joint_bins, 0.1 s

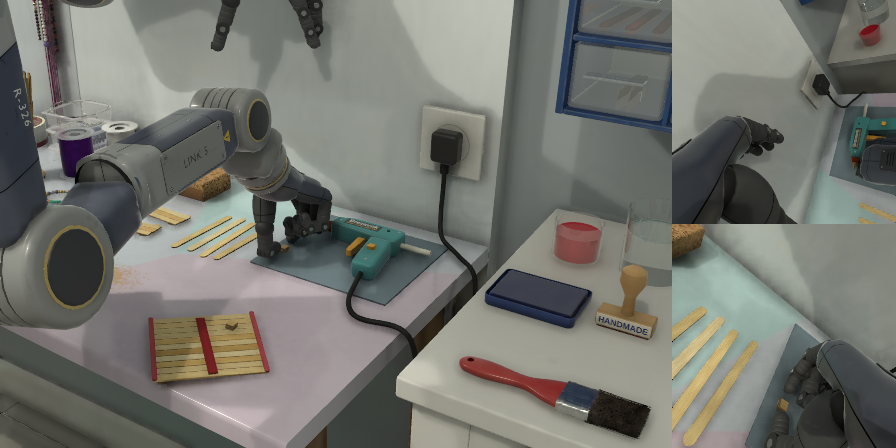R joints 4 14 -58 84 5 -55 10, 387 102 722, 0 0 -100, 71 71 0, 10, tips 17 29 106, 18 65 108, 6 44 74, -10 40 66, -21 38 59. L joints 66 55 -82 136 36 -98 51, 383 192 969, 0 0 -100, -100 0 0, 96, tips 15 12 123, 21 -106 124, 4 -106 125, -13 -107 122, -28 -104 102. Torso joints 578. Camera 239 -812 1199, 20 88 -43, 97 -22 1

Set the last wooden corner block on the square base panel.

128 128 128 127 128 129 128 28 128 128 128 128 128 128 128 128 128 128 128 128 128 128 128 128 128 128 128 128 128 128 255 128 128 128 128 128 128 128 128 128 128 128 128 128 128 128 128
